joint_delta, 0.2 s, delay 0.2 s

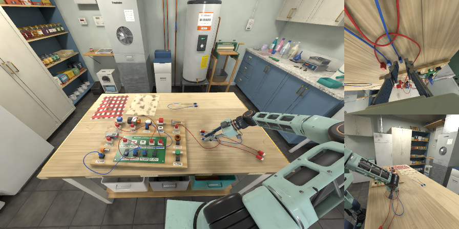R joints 68 65 53 99 -11 52 -106, 482 -70 36, 5 67 -74, -100 7 0, 23. Torso joints 412. Base. Camera 3 140 674, 73 5 -68, 6 -100 0

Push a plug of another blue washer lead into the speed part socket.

R496508493502496487499500 B500500500
